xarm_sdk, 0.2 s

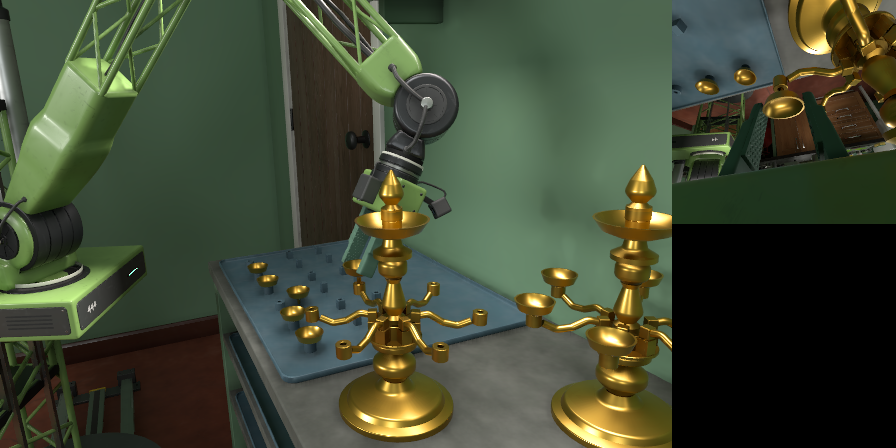R 709 -309 919, -43 -19 -88, 39 -92 1, 44. Base. Camera 704 -1009 1170, -3 97 -25, 100 2 -5
arm.set_servo_cartesian([708.5, -309.1, 918.9, 179.5, 27.9, 22.5])
arm.set_gripper_position(360)
base.move(0.0, 0.0, 0.0)

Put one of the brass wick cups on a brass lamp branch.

arm.set_servo_cartesian([708.5, -309.1, 909.9, 179.5, 27.9, 22.5])
arm.set_gripper_position(260)
base.move(0.0, -0.1, 0.0)
